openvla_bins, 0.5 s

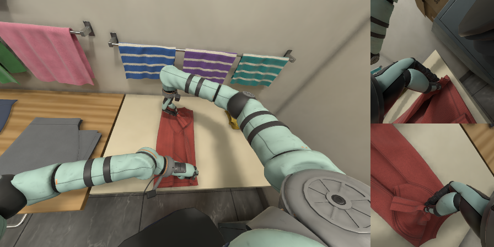R -50 -50 631, 52 50 69, -85 37 38, 0, tips 12 33 105, 18 41 105, 3 39 105. L 26 203 471, 31 57 76, -95 24 20, 0, tips 14 -30 106, 19 -42 105, 7 -41 107. Base. Head -26 39. Camera 1266, 10 -62 -78

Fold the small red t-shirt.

105 140 142 130 140 118 1 128 128 128 128 128 128 128 128 128 121 132 131 129 135 122 0 128 128 128 128 128 128 128 128 128 128 128 128 128 128
